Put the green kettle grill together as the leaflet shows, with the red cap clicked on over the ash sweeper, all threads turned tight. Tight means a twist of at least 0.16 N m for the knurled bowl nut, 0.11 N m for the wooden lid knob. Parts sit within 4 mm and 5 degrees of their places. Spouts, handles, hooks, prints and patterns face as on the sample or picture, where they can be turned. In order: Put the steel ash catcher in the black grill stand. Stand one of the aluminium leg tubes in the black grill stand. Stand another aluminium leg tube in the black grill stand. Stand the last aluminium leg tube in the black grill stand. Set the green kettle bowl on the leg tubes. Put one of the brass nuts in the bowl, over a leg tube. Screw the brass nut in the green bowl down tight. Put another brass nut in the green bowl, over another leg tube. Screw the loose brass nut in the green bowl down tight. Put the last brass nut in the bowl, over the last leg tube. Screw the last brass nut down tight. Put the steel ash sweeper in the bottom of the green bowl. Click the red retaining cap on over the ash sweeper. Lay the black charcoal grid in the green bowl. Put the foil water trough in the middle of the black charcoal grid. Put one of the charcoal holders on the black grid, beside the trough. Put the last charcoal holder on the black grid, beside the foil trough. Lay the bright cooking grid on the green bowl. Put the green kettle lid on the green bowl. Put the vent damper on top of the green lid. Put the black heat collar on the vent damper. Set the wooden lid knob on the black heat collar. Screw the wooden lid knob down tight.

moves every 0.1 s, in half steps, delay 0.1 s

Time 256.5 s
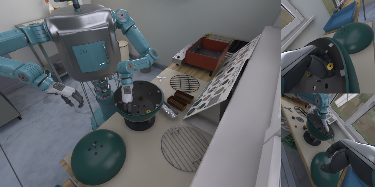C542 R416619369510599498598490481033t515523624i523571625m507571625e319559390 L475644380493600498462499592023t515472625i524434626m506433626e506616464

L500504498504454499500t500498499i499503499m500501499
L502502500502486500500t501494498i499504498m500502498
L502502500500508498500t501489497i499505498m500504498
L500502502498546498500t501487496i499506498m500506498
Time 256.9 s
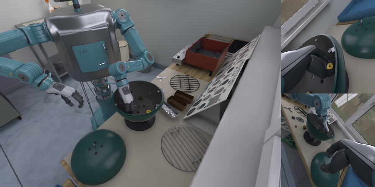C542 R416619369510599498598490481033t515523624i523571625m507571625e319559390 L475644380493600498445498583019t515470624i524436625m506434625e502617461

L501502504495586497500t501484495i499507498m500506498
L503502505495608497500t501484495i499508498m499507498
L503500503493614497500t501484495i499509497m499508497
L502500502494610499500i498510497
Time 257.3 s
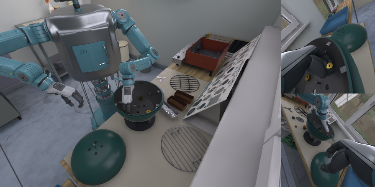C542 R416619369510599498598490481033t515523624i523571625m507571625e319559390 L475645380495600498512502599017t516467623i524436625m506434625e515612468

L504500499494606499500t500486495e536448488
L504500499494604499500
L503500497494604499500
L503500497493606497500
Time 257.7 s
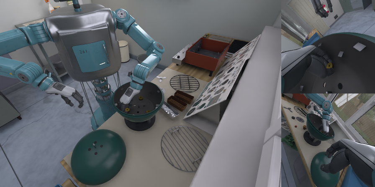C542 R416619369510599498598490481033t515523624i523571625m507571625e319559390 L475645380495600498577505564017t515467623i524436625m506435625e518603462

L501500496493610497500
L499498496494596499500t500492498i499505499m500504499
L498498498496560501500t500499500i500501500m500501500
L498498498498526500500t500501500i500499500m500499500
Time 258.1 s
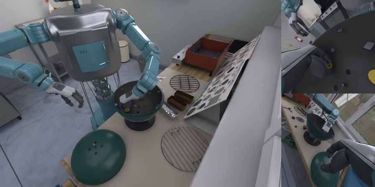C542 R416619369510599498598490481033t515523624i523571625m507571625e319559390 L476645380495600498599506509018t516468623i524436625m506435625e511598451

L498500498500502500500t500501500i500498500m500498500
L500498500502472500500t500501500i500498500m500497500
L502496502504430501500t500502500i500497500m500496500
L502492502505400503500m500496500
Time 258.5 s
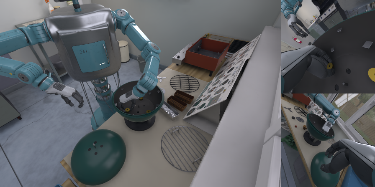C542 R416619369510599498598490481033t515523624i523571625m507571625e319559390 L476644380495600498596505527023t516471624i524434625m506432625e513600454

L500490502505392503500
L497490503507392505500e512544563
L494494501507392505500m500502500e488554546
L496500501507390503500t500502500i500499500m500501500
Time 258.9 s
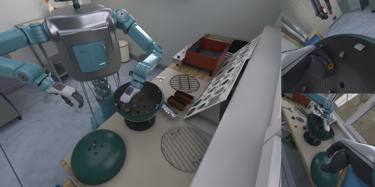C542 R416619369510599498598490481033t515523624i523571625m507571625e319559390 L475643381495600499550504586026t516472624i524432625m506430625e517608467

L498504498505388503500t500503500
L497508497505386503500t500498501i500504500m500503500
L497510497507386503500i500505500m500504500
L497510497507398503500i500505500m500505500
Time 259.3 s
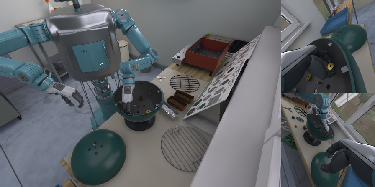C542 R416619369510599498598490481033t515523624i523571625m507571625e319559390 L475643380494600498482501598025t516473624i524433625m506432625e511614467

L500508498504432501500t500499500i500501500m501500500
L502504500504468499500t500495498i499502499m500502499
L502504500502496498500t500490497i499504499m500504498
L500502500500522498500t500492498
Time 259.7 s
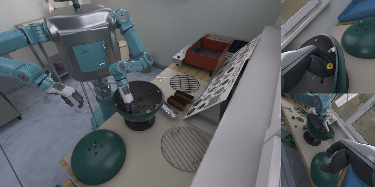C542 R416619369510599498598490481033t515523624i523571625m507571625e319559390 L474644380493600497445499583019t515470624i524436625m506434625e500619462

L501502504498562498500t501491498i499505499
L501502506495596497500t501489497i499506498m500504499
L503502503495612497500t500488496m500505498
L502502502495614497500t500488496i499508497m500506498
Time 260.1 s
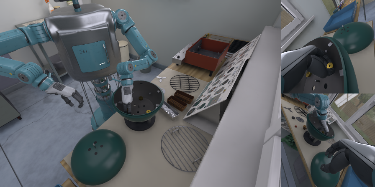C542 R416619369510599498598490481033t515523624i523571625m507571625e319559390 L475645380495600498501502600017t517467624i524435625m506434625e512614468

L502500502494610499500t500487496i499509497m500507497
L504500501494608499500t500486495i499510497m500508497
L504500499494608499500
L502500498494610499500
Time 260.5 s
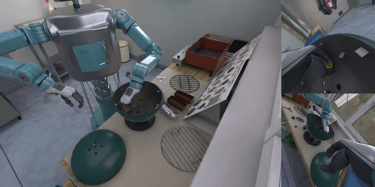C542 R416619369510599498598490481033t515523624i523571625m507571625e319559390 L475645380495600498564504577017t516467623i524436625m506434625e517607466

L499500496494612499500
L497500497494604499500
L496498499494568499500
L496498499
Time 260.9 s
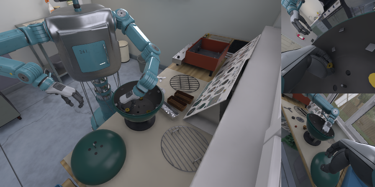C542 R416619368510599498598490481033t515523624i523571625m507571625e319559389 L475645380494600498599506510017t516468623i524437625m506435624e509599450

hold
hold
L498498498500500500500
hold
hold
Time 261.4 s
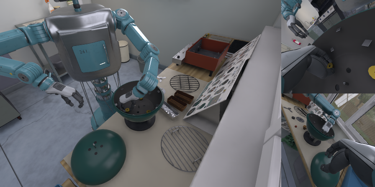C542 R416619369510599498598490481033t515523624i523571625m507571625e319559390 L475645380494600498599506508017t516468623i524437625m506435624e509599449

L498498500500506500500t499492498i499504499m500503499
L500500500500512500500t500499500i500501500m500501500
L500500500500504500500t500501500i500499500m500499500
L500500500500486500500t500502500i500498500m500498500
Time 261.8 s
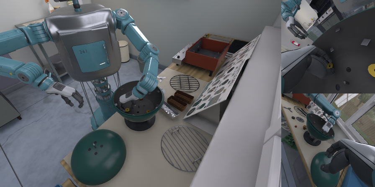C542 R416619369510599498598490481033t515523624i523571625m507571625e319559390 L475645380494600498600506504018t516469624i524436625m506435625e508598448

L502496502502446500500t500502500i500498500m500497500
L505492503504410501500t500502500i500497500m500497500
L503490503507394503500t500502500m500497500
L500490502507392503500m500498499
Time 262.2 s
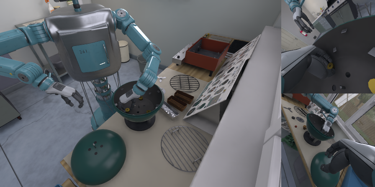C542 R416619369510599498598490481033t515523624i523571625m507571625e319559390 L476644380495600498588505546024t516471624i525433625m506431625e516604461

L496494501507392505500m500500499e508536552
L494498501505390505500t500502500i500499500m500501500
L494504499505388503500t499503500i499499500
L496508499507388503500t499500501i499502500m500500501
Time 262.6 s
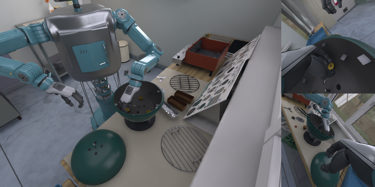C542 R416619369510599498598490481033t515523624i523571625m507571625e319559390 L475643381494600499540503592026t516473624i525432625m506431624e517609468

L497510497507388503500t499497500i499504500m500504500
L499510496507390503500t499497500
L500508498504420501500t500496500i500499500m500505500
L500504498502458500500t500499500i500500499m500499500
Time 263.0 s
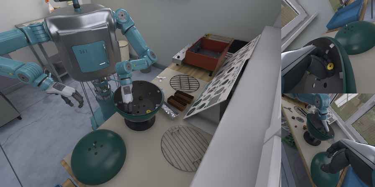C542 R416619369510599498598490481033t515523624i523571625m507571625e319559390 L475644380493600498455499589022t515472624i524435625m506434625e502618463

L502502500502490498500t501494499i500503499m500502499
L502502500502512498500t501489497i499506499m500504498
L500502502500550498500t501491497
L501502504495588497500t500491497i499504499
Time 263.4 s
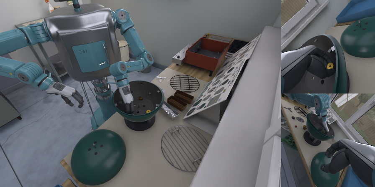C542 R416619369510599498598490481033t515523624i523571625m507571625e319559390 L475645380494600498453499588018t516469624i523436625m506435624e504618464

L503502503493610497500t500489497i499505499m500505499
L503502503494614499500t500488497i499507498m500506498
L502500502494612499500t500487496i499508498m500508497
L504502499494610499500t500486495i499510497
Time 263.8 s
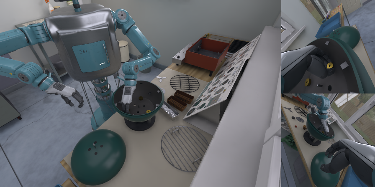C542 R416619369510599498598490481033t515523624i523571625m507571625e319559390 L475645380495600498517503598017t516468623i523435625m506435625e514612468

L504502499493608497500
L504500499493608497500
L502500498495610497500
L499500496494610499500t500488496i499508498
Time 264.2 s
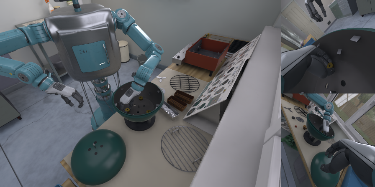C542 R416619369510599498598490481033t515523624i523571625m507571625e319559390 L475645380495600498582505558017t516467623i524436625m506435625e516604461

L498500498496586499500t500494499i499504499m500504499
L498498500498548498500t500499500i500499500m500499500
Lt500501500i500498500m500498500
L500500500500494500500i500498500m500498500
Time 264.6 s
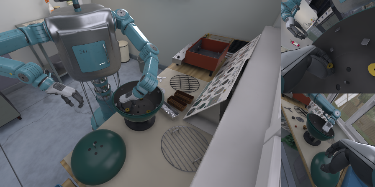C542 R416619368510599498598490481033t515523624i523571625m507571625e319559390 L475645380494600497600506502018t516469624i524436625m506435625e508598448

L502498502502458502500t500501499i500497500m500497500
L504494501506418501500t500502500i500497500m500497500
L503492503507396503500t500502500m500497500
L501490504505392503500
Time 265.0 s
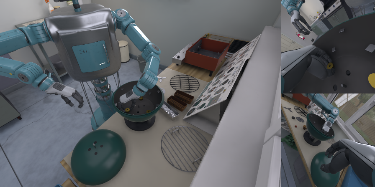C542 R416619369510599498598490481033t515523624i523571625m507571625e319559390 L476644380495600498595505530024t516470623i524432625m507431625e513601455

L497492503505392505500i500501500m500501500e512542561
L494494501507392505500t500501500m500501500e489546541
L494502499507390505500t500503500i500499500
L496506499507388503500t499504501
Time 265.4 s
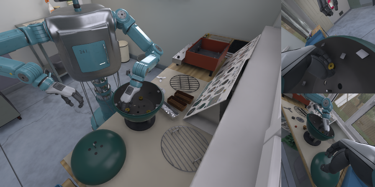C542 R416619369510599498598490481033t515523624i523571625m507571625e319559390 L475642381494600499538503592025t516472623i524432625m507431625e515611468

L495510497507386503500t499499501i500504500m500504500
L497510497507386503500i500504500
L499508496504406501500t500496500m500505500
L500506498504444499500t500499500i500499500m500501500
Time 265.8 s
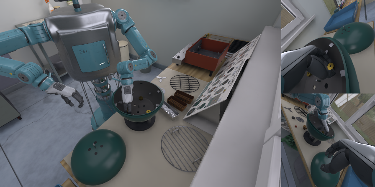C542 R416619369510599498598490481033t515523624i523571625m507571625e319559390 L475644380493600498469500595024t515473624i524434625m507433625e506617465

L500504500t500496499i499501500m500502499
L500502500502502500500t501489497i499505499m500504498
L500502500498534498500t501491497i499504499
L500502502495574497500t501494498i500503499m500503499
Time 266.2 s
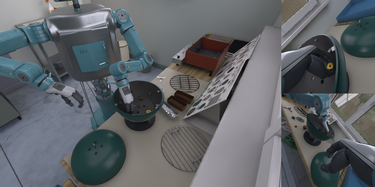C542 R416619369510599498598490481033t515523624i523571625m507571625e319559390 L475645380493600498450498587019t515469624i523435625m507435625e502619464

L501500504495602497500t501492498i500504499
L501500504495612497500t500491498i500505499m499504499
L502500502494612499500t500490497i499507498m499506498
L502500502494610499500t500488496i499508497m500507497
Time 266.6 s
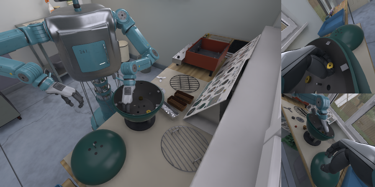C542 R416619369510599498598490481033t515523624i523571625m507571625e319559390 L475645380495600499509502600018t516468623i524434625m506435625e512614468

L502500500494608499500t500487496i498509497m500508497
L502500498494608499500
L502500498494610499500
L500500498493612497500i499509498
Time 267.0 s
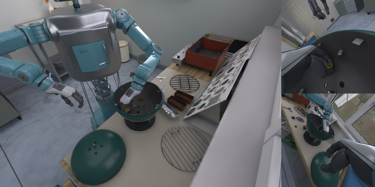C542 R416619369510599498598490481033t515523624i523571625m507571625e319559390 L475645380495600498576505564017t516467623i523435625m506436625e516605463

L498498498493596497500
L496498499496556499500
hold
hold
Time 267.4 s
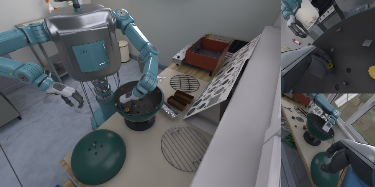C542 R416619368510600498598490481033t515523624i523571625m507571625e319559389 L475645380494600498600506505017t516468623i524436625m506436625e508598448

hold
L500500502500506500500t500488496i499506498m500505498
L500500502498510500500t500495498i500503499m500502499
L500500502500502500500t500501500i500499500m500499500
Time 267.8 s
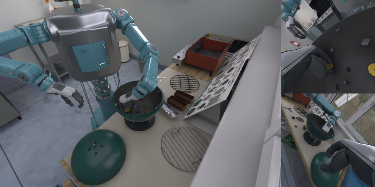C542 R416619369510599498598490481033t515523624i523571625m507571625e319559390 L475645380494600498600506502017t515468623i524436625m506436625e507598447

L500498502500484500500t500501500i500499500
L503496503502446500500t500501500i500498500m500498500
L505494503504412501500t501502500i500498500m500498500
L503490503507394503500t501503500i500497500m500498499
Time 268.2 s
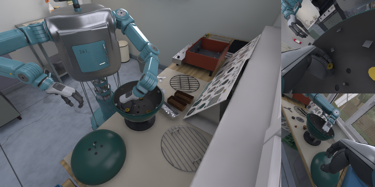C542 R416619368510599498598490481033t515523624i523571625m507571625e319559390 L476644380495600498598505517021t515470623i524434625m506434625e510600452

L502488502507392503500m500499499
L498492500505392503500t500501500i500499500
L494498501505394503500t500501500
L494504501505392505500t499502500
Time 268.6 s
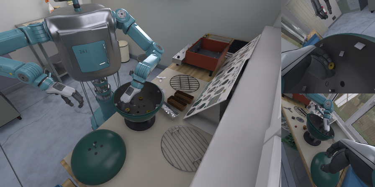C542 R416619369510599498598490481033t515523624i523571625m507571625e319559390 L476643381495600499551504586026t516473623i524431625m506431624e518607467

L496508499505390505500t499501501m501500501
L497510497505388503500t499498501i500504500m501503501
L497510495506390501500
L499506496504418501500t500496500i500504500m500505500
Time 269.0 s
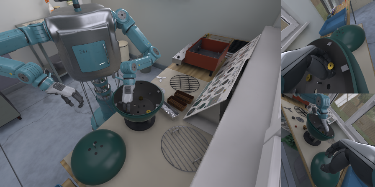C542 R416619369510599498598490481033t515523624i523571625m507571625e319559390 L475644381494600498485501599027t515474624i524432625m507432625e511614467

L502504498502454500500t500499500i500499500m500501500
L502502500502486500500t501495499i499501500m499503499
L500502500500508500500t501488496i499504498m499506497
L500502502498546498500t501484495i499507498m499508497
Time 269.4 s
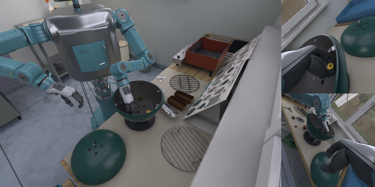C542 R416619369510599498598490481033t515523624i523571625m507571625e319559390 L475645380494600498448499586021t515471624i524434625m507434626e503617462

L501502504495586497500t501487496m500507497
L501500504495608497500t500486496i499506499m500508497
L503500503495614497500t500485495i499508498m500509496
L502500502494610499500
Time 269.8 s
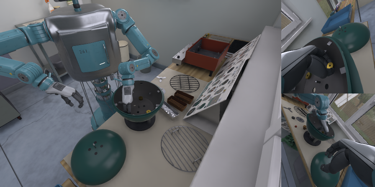C542 R416619369510599498598490481033t515523624i523571625m507571625e319559390 L475645380495600498497501600017t516467623i524435625m506435625e512613467

L502500502494606499500e533450482
L502500500494604499500
L504500499494604499500
L502500498494606499500
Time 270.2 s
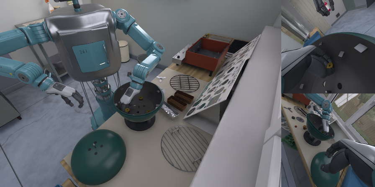C542 R416619369510599498598490481033t515523624i523571625m507571625e319559390 L476645380495600498574505567017t516467623i524435625m506434625e518602461

L500500498493610497500
L498498498493594497500t500493498i499505499m500506498
L498498500496560499500t500499500i500501500m500501500
Lt500501500i500499500m500499500
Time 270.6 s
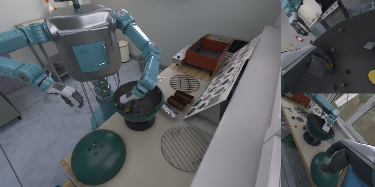C542 R416619368510599498598490481033t515523624i523571625m507571625e319559390 L476645380494600498599506509017t516467623i524436625m506435625e510598449

L500500502500500500500i500497500m500498500
L502498502502470500500t500501500i500497500m500497500
L504496501504430499500t500501500i500496500m500497500
L504492501504400501500i500498500m500497500
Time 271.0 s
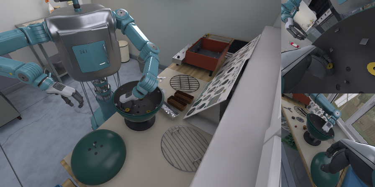C542 R416619369510599498598490481033t515523624i523571625m507571625e319559390 L476645380494600498600506507021t516470624i524434625m506433625e510597449

L500490502505392503500
L497490503505392505500i500501500e521540567
L494494501505392505500t500502500m500501500e493552551
L496500501505390505500t500504500i500499500
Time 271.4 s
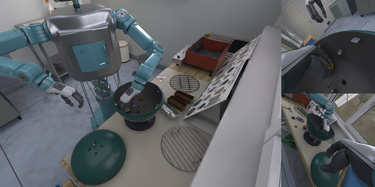C542 R416619369510599498598490481033t515523624i523571625m507571625e319559390 L476643381495600498570505572025t516470624i524431625m506430625e518604464

L496504499507388503500
L496510499507388503500t500498501i500503500m500503500
L497510495507386503500t500498501m500505500
L499510496507398503500t500497500
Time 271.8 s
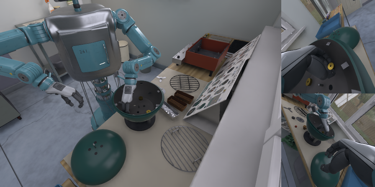C542 R416619369510599498598490481033t515523624i523571625m507571625e319559390 L475644381494600498497501600027t515473624i524431625m506431625e512614468

L500506498504432501500t499500500i500499500m501500500
L502504500502468500500t500495499i499501500m500501499
L502502500502496498500t501488497i499505499m500505498
L500502500500522498500t501486496i499507498m500506497
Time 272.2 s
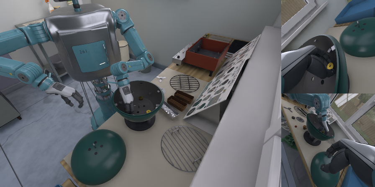C542 R416619369510599498598490481033t515523624i523571625m507571625e319559390 L475645380493600497449499586022t515471624i524433625m506434625e502619463

L500502502497562497500t501487496m500506498
L501500504495596497500t501487496i499507498
L501500504493612497500t501487496
L500500502494614499500t501485496i499509498m500507498
